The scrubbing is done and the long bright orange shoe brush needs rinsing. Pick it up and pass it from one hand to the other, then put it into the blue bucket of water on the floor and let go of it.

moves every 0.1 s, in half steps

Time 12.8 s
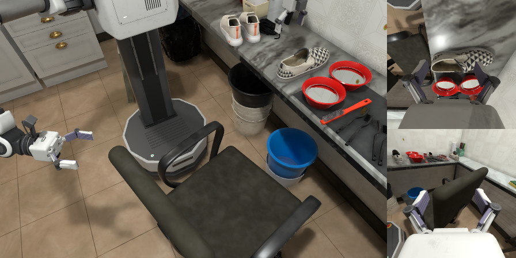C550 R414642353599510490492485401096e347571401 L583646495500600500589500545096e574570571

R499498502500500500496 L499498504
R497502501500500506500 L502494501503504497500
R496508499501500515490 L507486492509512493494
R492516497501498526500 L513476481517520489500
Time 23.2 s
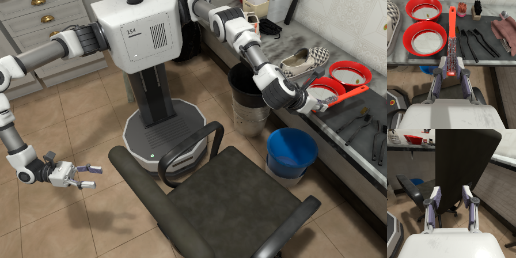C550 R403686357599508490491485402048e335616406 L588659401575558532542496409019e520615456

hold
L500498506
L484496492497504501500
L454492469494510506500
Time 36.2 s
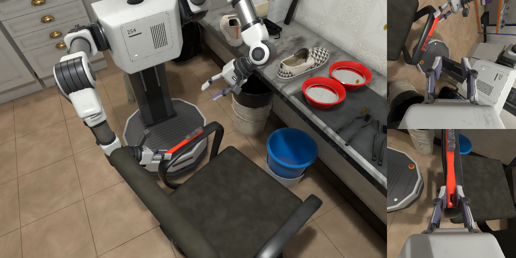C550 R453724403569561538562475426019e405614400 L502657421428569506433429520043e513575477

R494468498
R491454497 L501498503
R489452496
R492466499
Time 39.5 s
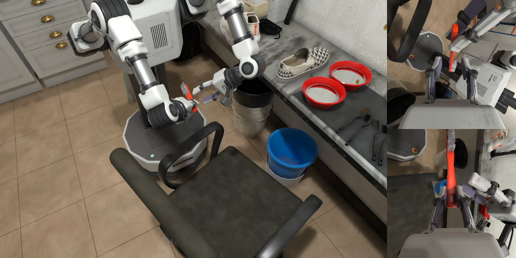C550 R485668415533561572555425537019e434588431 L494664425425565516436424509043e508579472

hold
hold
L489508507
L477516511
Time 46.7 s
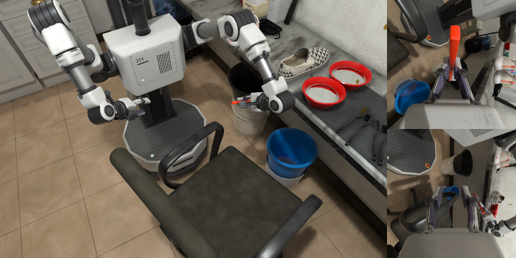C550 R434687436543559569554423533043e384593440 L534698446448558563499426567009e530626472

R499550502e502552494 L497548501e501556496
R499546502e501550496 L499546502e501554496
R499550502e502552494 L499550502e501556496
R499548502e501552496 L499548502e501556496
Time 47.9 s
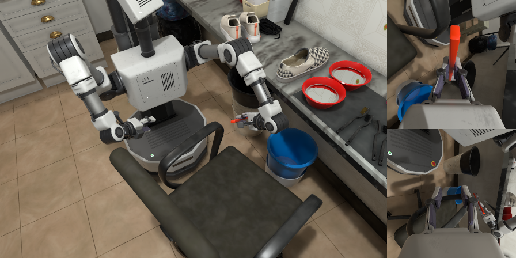C550 R434714436543559569554423533043e384621439 L534726446448558563499426567009e530654472

R499548502e501552496 L499550502e501556496
R500548500e501550496 L499548502e501556496
R500548500e501550496 L499548502e501556496
R499548502e501552496 L499546502e501554496
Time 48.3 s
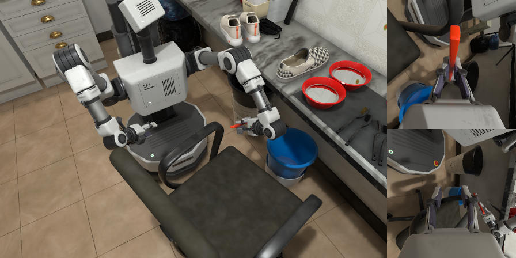C550 R434724436543559569554423533043e384630439 L534735446448558563499426567009e530663472

R499548502e501552496 L499548502e501556496
R499550502e501552496 L500550500e501556496
R500548500e501550496 L500548500e501556496
R499546502e501550498 L499544502e501552498
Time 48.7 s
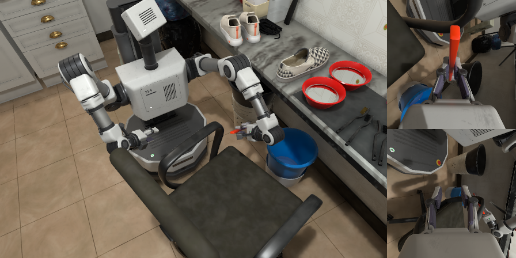C550 R434732436543559569554423533043e384639439 L534743446448558563499426567009e530673472

R499540502e499548502 L499538502e500550500
R499532502e498542506 L499532502e500546500
R500524500e499532502 L499524502e501536498
R500516500e501522498 L499516502e501524498
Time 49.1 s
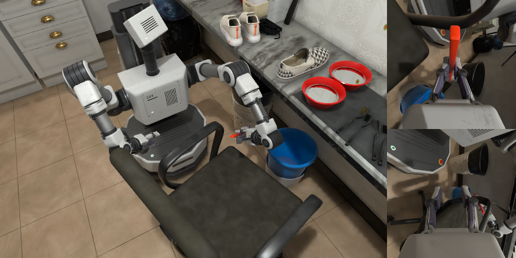C550 R434740436543559569554423533043e383647441 L534751446448558563499426567009e530680473

R499508502 L499508502
hold
hold
hold
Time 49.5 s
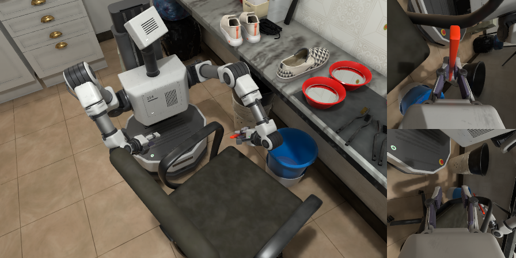C550 R434741436543559569554423533043e383648441 L534752446448558563499426567009e530681473

L513502505497510503500
L530506511496520505500
L546514514493532508500
L554520515492538510500
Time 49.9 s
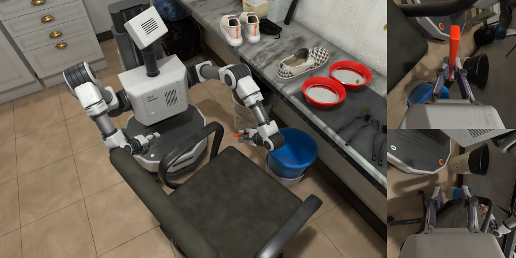C550 R434741436543559569554423533043e383648441 L540754448454558567511429569009e531683472

L560528515491542512500
L564534512492544510500
L565540509494544511500
L567542503494544511500
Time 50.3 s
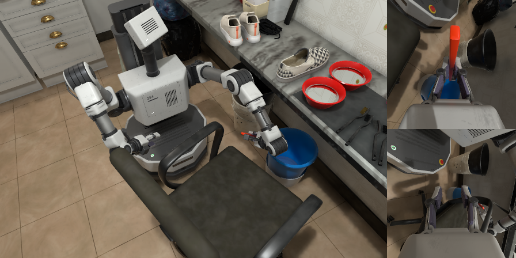C550 R434741436543559569554423533043e383648441 L552760450470558575536434566009e534690470

L572546500496544511500
L575548497498542512500
L580550497500544513500
L584552498499542515500
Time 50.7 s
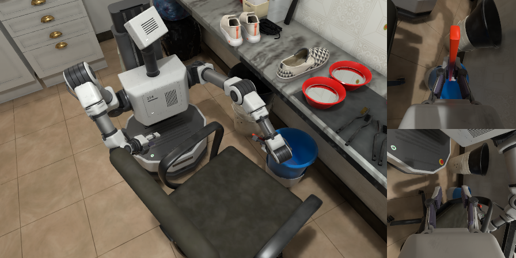C550 R434741436543559569554423533043e383648441 L564768450483558580555438556009e537701467

L590554505500542517500
L595556515501540520500
L600556530502538524500
L601554543501534528500
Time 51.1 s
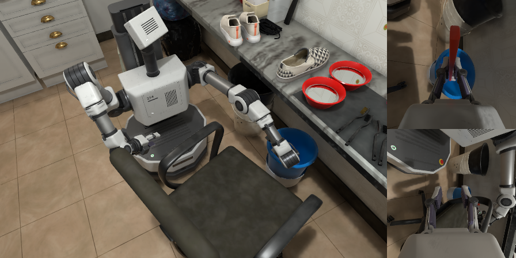C550 R434741436543559569554423533043e383648441 L584780453497556583577449537009e543716467

L600548557499530532500
L597546567499528533500
L592540574499528533500
L587538576496528535500
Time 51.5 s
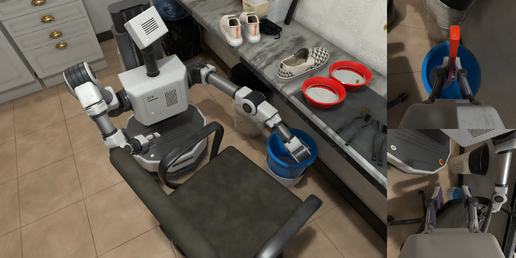C550 R434741436543559569554423533043e383648441 L602788466499556583592468523009e552726473

L577532570494528534500
L568530565494528534500
L554526551493528531500
L539522540493528531500
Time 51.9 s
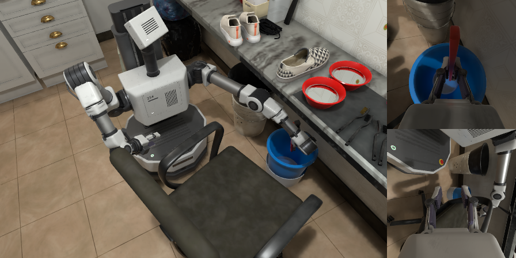C550 R434741436543559569554423533043e383648441 L614794477500560580599490507009e560729480

L520518522492526529500
L509512510492522523500
L501506503493514512500
hold
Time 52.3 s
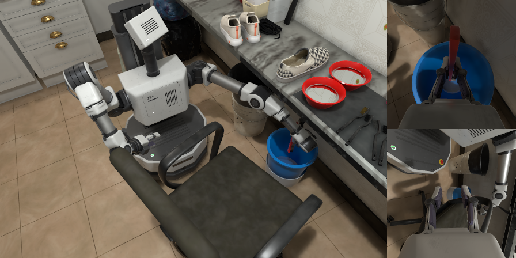C550 R434741436543559569554423533043e383648441 L616797479502563577600503495009e562727483

L497498501499500502500
hold
hold
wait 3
L497496501
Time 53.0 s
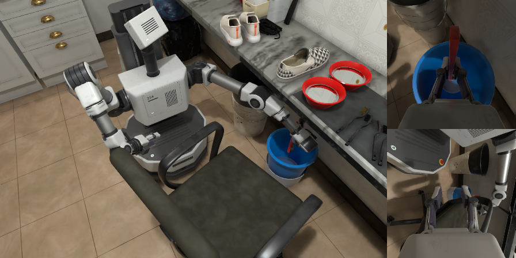C550 R434741436543559569554423533043e383648441 L616797479501563577600504495009e562727483

hold
hold
L498496499
hold
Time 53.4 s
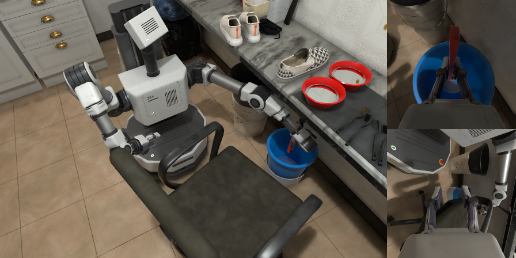C550 R434741436543559569554423533043e383648441 L616797479501563577600504495009e562727483

hold
L498528506496500501500
L499560508492500499500
L500594513487500500500
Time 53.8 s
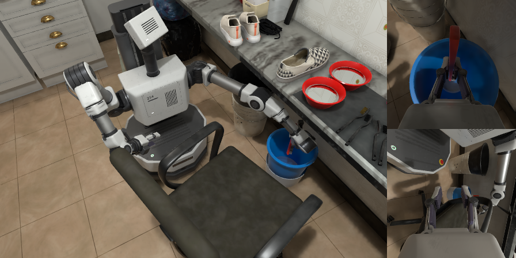C550 R434741436543559569554423533043e383648441 L616804479501566575600504495009e562730483

L502612513484500498500
L501620515481502500500
L500622519481502500500
L499620527480500501500
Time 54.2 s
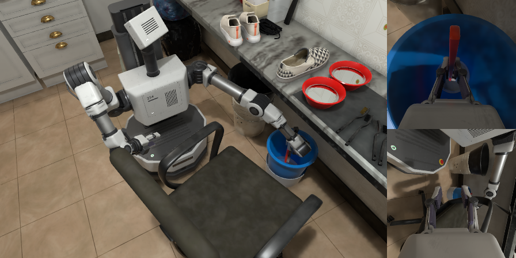C550 R434741436543559569554423533043e383648441 L616827482501573568600503494009e562742485

L497618537480498501500
L497616539482500498500
L498610535485502495500
L498586525491504495500
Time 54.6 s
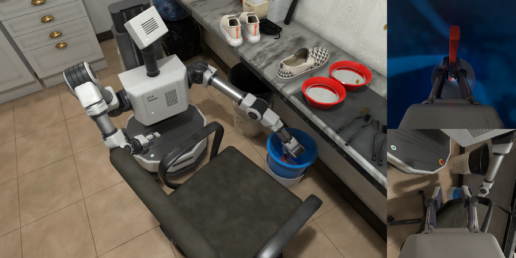C550 R434741436543559569554423533043e383648441 L616849489502580560600502494009e562755489

L498558516496504494500
L498540510496504494500
L497534508498504495500
L498522506
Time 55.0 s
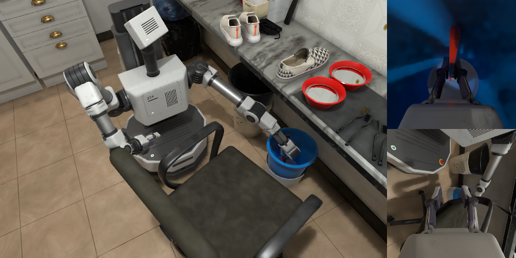C550 R434741436543559569554423533043e383648441 L615857491506581559600499492009e561763491

hold
hold
hold
L497496501500500500531
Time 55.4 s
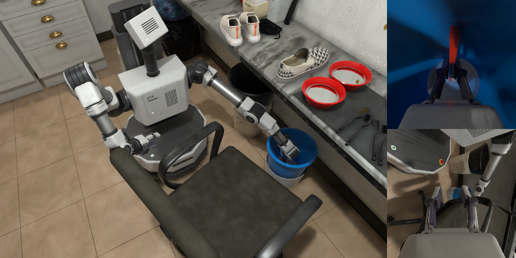C550 R434741436543559569554423533043e383648441 L615858491506581559600499491009e560764491

hold
hold
hold
hold
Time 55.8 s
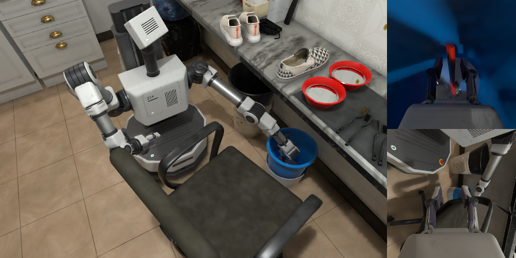C550 R434741436543559569554423533043e383648441 L615858491506581559600499491040e560764491

hold
L499484496497498501500
L500460487497496503500
L504428478495494507500
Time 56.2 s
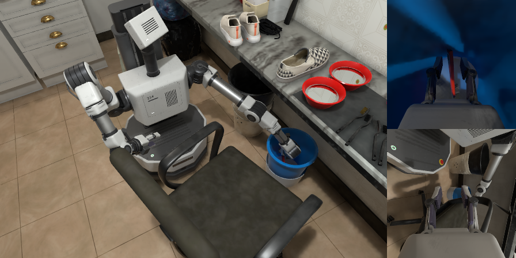C550 R434741436543559569554423533043e383648441 L616854490504582558600500493040e561761491

L506404472499494508500
L511392474502496505500
L519388481510498502500
L526386488513500498500
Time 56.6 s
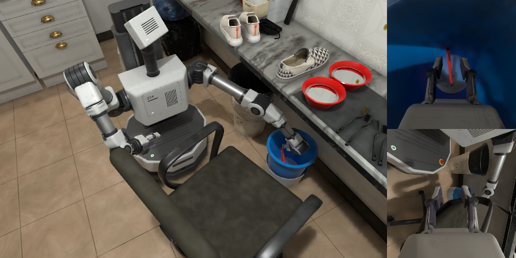C550 R434741436543559569554423533043e383648441 L619835485501580560600503495040e565747489

L524386492511500498500
L524386494510500497500
L522384497510500497500
L520394497510500497500
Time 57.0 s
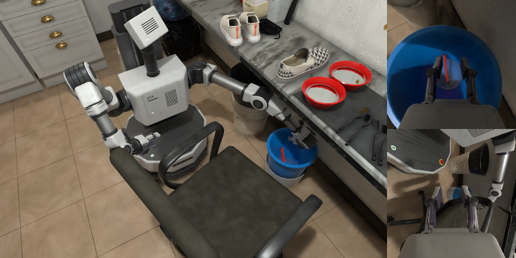C550 R434741436543559569554423533043e383648441 L623814484502577564600502495040e566735489

L518406498507502498500
L511434500
L506464502503500499500
hold
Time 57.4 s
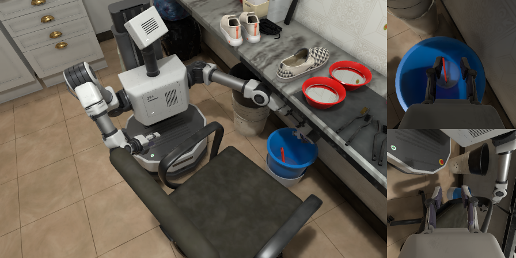C550 R434741436543559569554423533043e383648441 L626803484503575566600501495040e567727490

hold
hold
hold
hold
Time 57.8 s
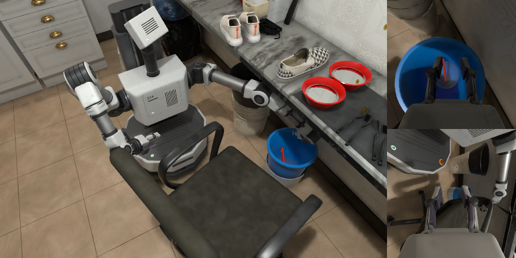C550 R434741436543559569554423533043e383648441 L626803484503575566600501495040e567728490

hold
hold
hold
hold
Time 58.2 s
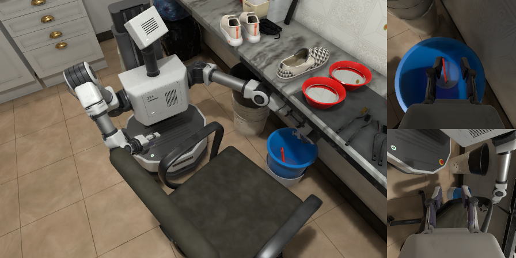C550 R434741436543559569554423533043e383648441 L626803484503575566600501495040e567728489

hold
hold
hold
hold
